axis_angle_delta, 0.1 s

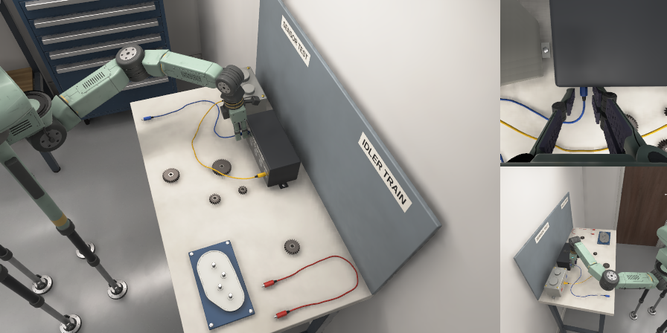R 732 -379 62, 12 -6 -99, -45 -89 0, 30. Base. Camera 101 -1002 1073, 44 39 -81, 70 -71 4

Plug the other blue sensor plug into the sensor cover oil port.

position: -0.8 0.8 1.6; rotation: -0.08 -0.42 -0.91 6.5
base: 0.0 0.0 0.0
